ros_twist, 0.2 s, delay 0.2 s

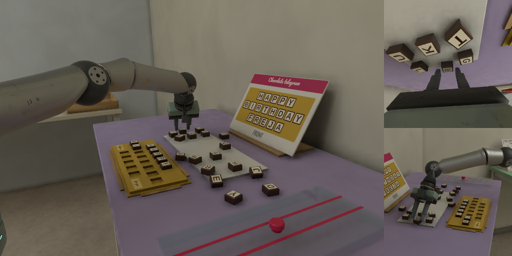R 667 555 37, 13 57 -81, -98 21 0, 36. Camera 325 -421 322, 35 90 -27, 93 -38 -4

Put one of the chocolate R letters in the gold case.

twist: {linear: {x: 0.000, y: 0.000, z: -0.002}, angular: {x: 0.00, y: 0.00, z: 0.00}}
gripper: {position: 0.036}
